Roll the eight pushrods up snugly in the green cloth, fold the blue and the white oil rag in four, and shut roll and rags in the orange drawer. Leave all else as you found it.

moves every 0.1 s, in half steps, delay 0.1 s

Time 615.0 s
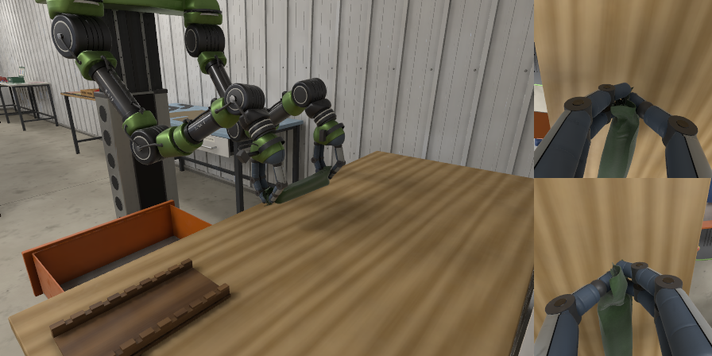C520 R499583443500600500426500568000t500487645i512500647m488502647e416562493 L541583484499600500577501437000t500510645i512500647m488497647e477562556

hold
hold
B499499500
B499497500
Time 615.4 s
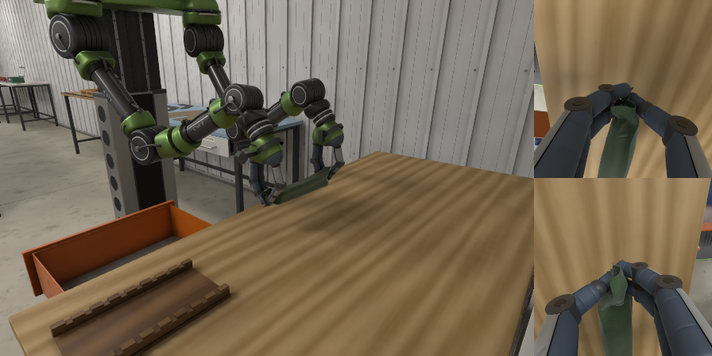C520 R498583442500600500426500568000t500487645i512500647m488502647e415562492 L541583484499600500577501437000t500510645i512500647m488497647e476562555

B499496500
B499495500
B498493500
B498492500
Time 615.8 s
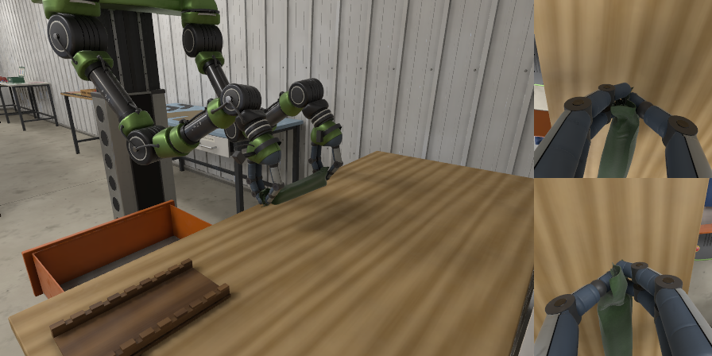C520 R497583442500600500426500568000t500487645i512500647m488502647e414562491 L539583483499600500577501437000t500510645i512500647m488497647e475562555

B498491500
B497490500
B497490500
B497490500
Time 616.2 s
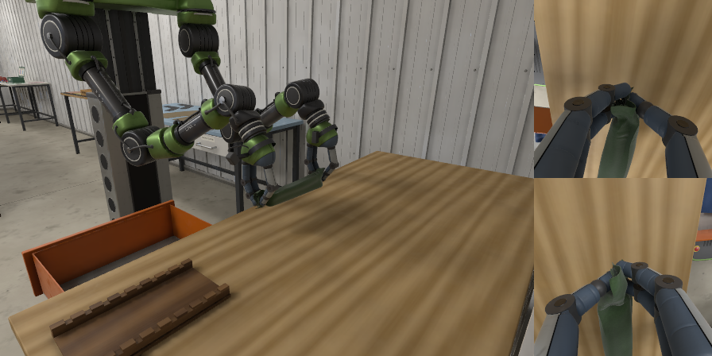C520 R493583439500600500426500568000t500487645i512500647m488502647e410562489 L536583481499600500577501437000t500510645i512500647m488497647e471562552

B497490500
B497491500
B498491500
B498492500
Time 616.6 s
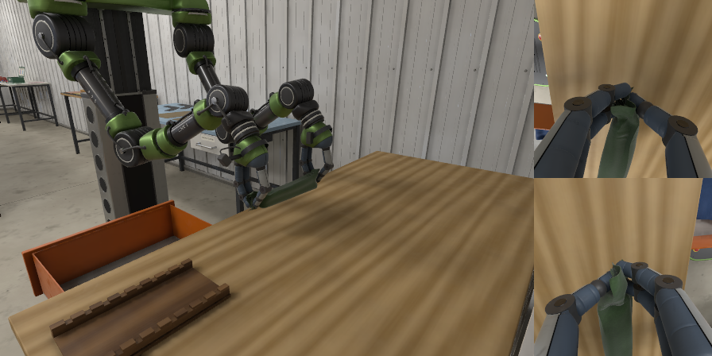C520 R489583437500600500426500568000t500487645i512500647m488502647e406562487 L532583478499600500577501437000t500510645i512500647m488497647e467562550

B498493501
B498494500
B499495500
B499496500
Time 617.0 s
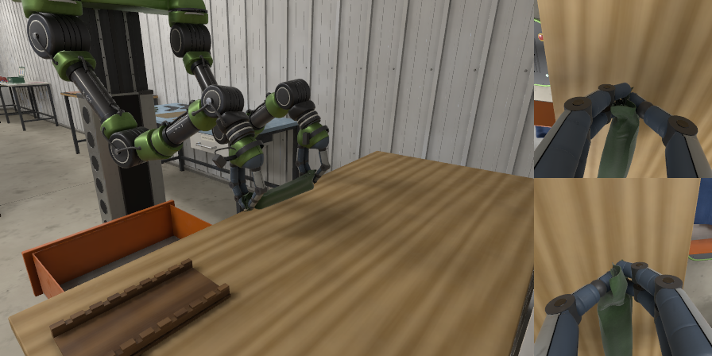C520 R487583436500600500426500568000t500487645i512500647m488502647e404562485 L529583477499600500577501437000t500510645i512500647m488497647e465562549

hold
hold
B500499500
B499497500
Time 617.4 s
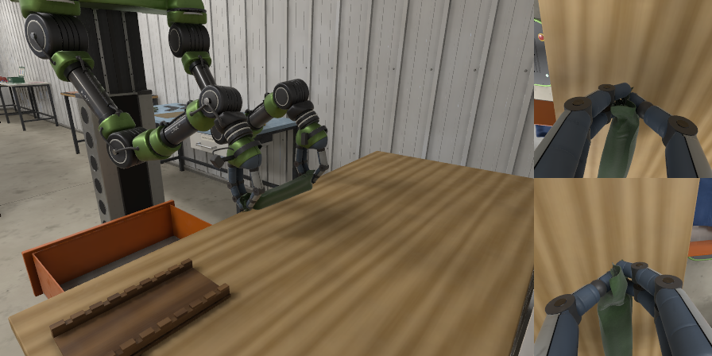C520 R486583435500600500426500568000t500487645i512500647m488502647e403562484 L529583476499600500577501437000t500510645i512500647m488497647e464562548

B499496500
B499495500
B498493500
B498492500
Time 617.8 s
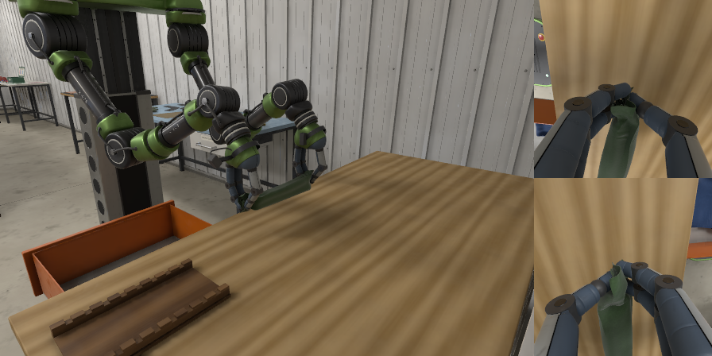C520 R484583434500600500426500568000t500487645i512500647m488502647e402562484 L527583475499600500577501437000t500510645i512500647m488497647e463562547

B498491500
B497491500
B497490500
B497490500
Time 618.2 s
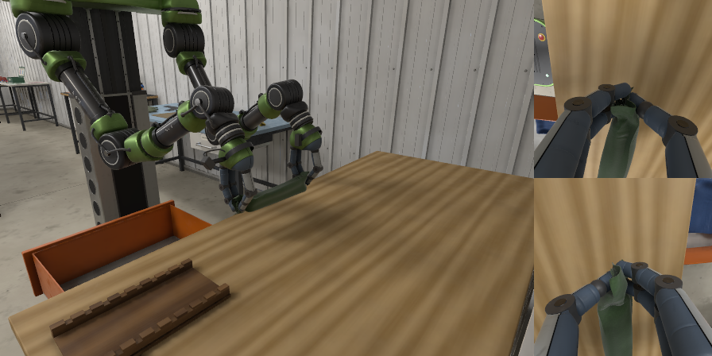C520 R482583432500600500426500568000t500487645i512500647m488502647e398562482 L524583473499600500577501437000t500510645i512500647m488497647e459562545

B497490500
B497490500
B498491500
B498492500
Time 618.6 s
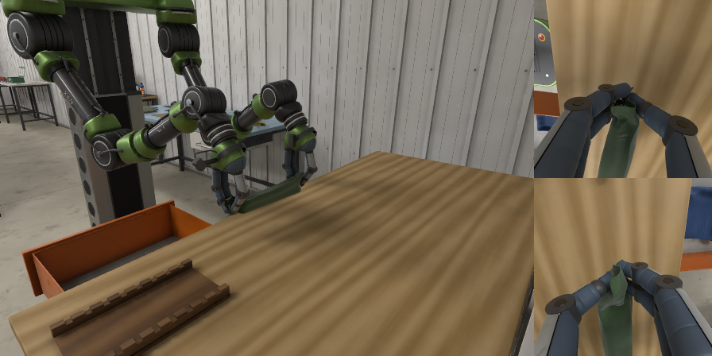C520 R477583430500600500426500568000t500487645i512500647m488502647e394562479 L520583471499600500577501437000t500510645i512500647m488497647e455562543

B498492500
B498493500
B499495500
B499496500
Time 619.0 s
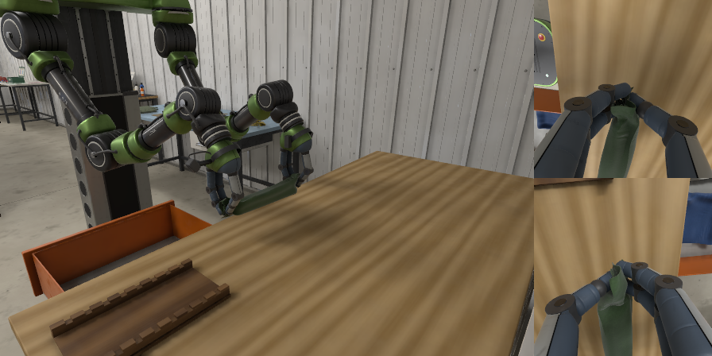C520 R475583428500600500426500568000t500487645i512500647m488502647e391562477 L517583469499600500577501437000t500510645i512500647m488497647e452562541

hold
B499499500
B500499500
B499498500
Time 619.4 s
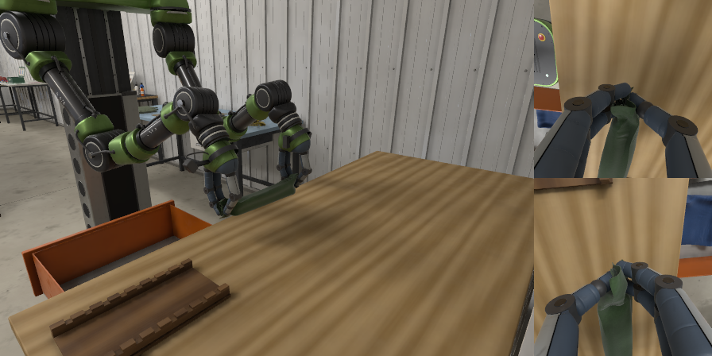C520 R474583427500600500426500568000t500487645i512500647m488502647e390562477 L516583469499600500577501437000t500510645i512500647m488497647e451562540

B499496500
B499495500
B499494500
B498493500
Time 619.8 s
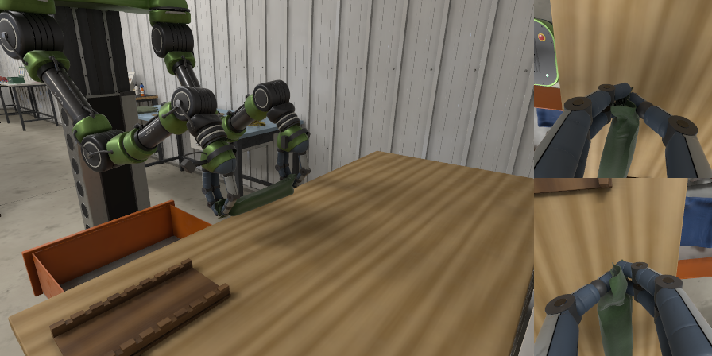C520 R472583427500600500426500568000t500487645i512500647m488502647e389562476 L515583468499600500577501437000t500510645i512500647m488497647e450562540

B497491500
B497491500
B497491500
B498490500
